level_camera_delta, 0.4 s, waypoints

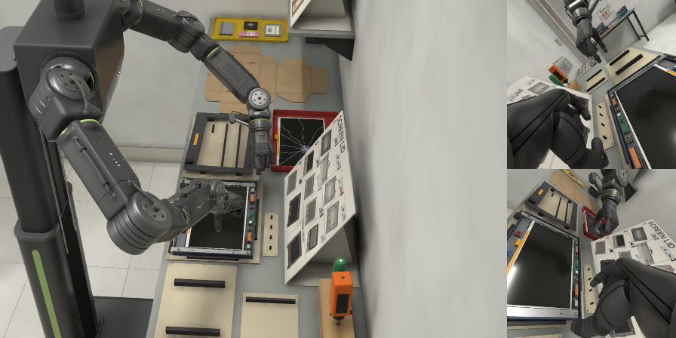R -46 1201 1245, 1 100 3, 54 -2 84, 35, tips 13 7 104, 13 72 105, 5 36 63, -8 33 55, -18 33 50. L 33 1229 1470, -1 97 -26, -13 25 96, 17, tips 14 -19 90, 14 -61 92, 6 -36 63, -8 -34 55, -18 -33 50. Base. Camera 1340, 1 64 77, 100 -2 0

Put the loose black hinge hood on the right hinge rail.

R470540580498461500490t500507500i500492500m500500500r500500500l499500500 L500499501500500499501t500500500i500500500m500500500r500500500l500500500 B500499500
